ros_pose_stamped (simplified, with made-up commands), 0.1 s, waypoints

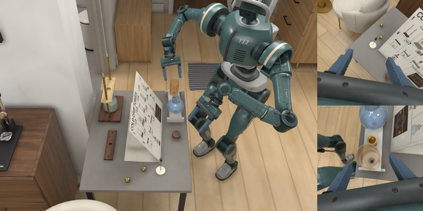R 297 -240 160, 22 55 -81, 93 -36 1, 80. L 529 200 327, 64 -5 -77, -9 -100 0, 74. Base. Camera 1233 812 1450, -42 -53 -74, -80 61 2
right_pose: {position: {x: 0.2971, y: -0.2396, z: 0.1600}, orientation: {x: -0.784, y: -0.538, z: -0.257, w: 0.171}}
right_gripper: {position: 0.0804}
left_pose: {position: {x: 0.5287, y: 0.2005, z: 0.3275}, orientation: {x: 0.939, y: -0.042, z: 0.340, w: 0.013}}
left_gripper: {position: 0.0735}
base: {forward: 0.0000, left: 0.0000, turn_left: 0.000}

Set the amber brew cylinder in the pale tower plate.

right_pose: {position: {x: 0.2948, y: -0.2373, z: 0.1590}, orientation: {x: -0.785, y: -0.536, z: -0.259, w: 0.174}}
left_pose: {position: {x: 0.5294, y: 0.2006, z: 0.3280}, orientation: {x: 0.939, y: -0.040, z: 0.341, w: 0.013}}
